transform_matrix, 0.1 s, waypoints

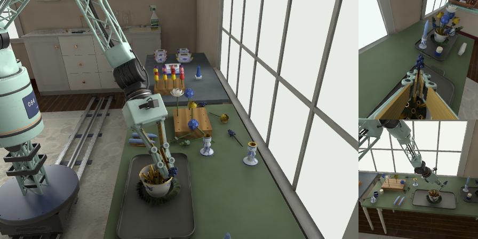R 834 -639 150, 32 -59 -74, -88 -48 0, 4. Base. Camera 849 -1296 689, 4 88 -48, 100 -6 -3
matrix: 0.359 -0.876 0.322 0.834 -0.649 -0.482 -0.589 -0.639 0.671 0.002 -0.741 0.150; gripper: 0.004
base: 0.000 0.000 0.000

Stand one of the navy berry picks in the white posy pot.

matrix: 0.354 -0.878 0.323 0.831 -0.651 -0.480 -0.588 -0.635 0.671 -0.002 -0.741 0.144; gripper: 0.000
